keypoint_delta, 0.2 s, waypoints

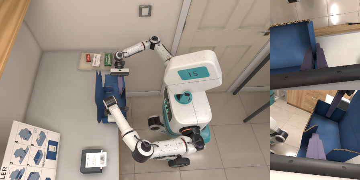R -89 1126 663, 6 46 -88, -97 -20 -17, 0. L -121 1134 452, 0 100 0, 6 0 -100, 9. Base. Camera 2005, 1 86 52, 100 -1 0

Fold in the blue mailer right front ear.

R514501492499501499499499499 L500500500500500509500500492 B500500500
